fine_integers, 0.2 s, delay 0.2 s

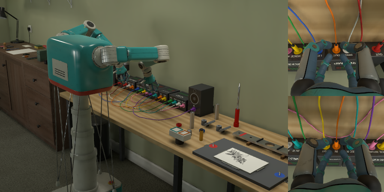R 502 -100 854, 33 0 -94, 65 72 23, 29, tips 0 -21 123, 21 0 123, 0 21 123, -21 0 123. L 500 224 855, 33 1 -95, -66 72 -22, 28, tips 0 21 124, 21 0 123, 0 -21 123, -21 0 123. Base. Camera -1074 -1942 1611, 60 74 -31, 78 -63 0
50233,-10025,85435,10505,26216,1814,2866,0,-2111,12344,2057,0,12342,0,2095,12320,-2109,0,12307,50027,22416,85481,-10670,26157,-1611,2841,0,2127,12351,2098,0,12344,0,-2055,12316,-2078,0,12340,0,0,0

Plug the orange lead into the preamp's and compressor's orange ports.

49583,-10080,85801,10526,26237,1781,2822,0,-2137,12363,2045,0,12346,0,2062,12308,-2172,0,12321,49460,22487,85926,-10686,26184,-1596,2823,0,2163,12362,2131,0,12360,0,-2090,12327,-2056,0,12337,7,-1,3
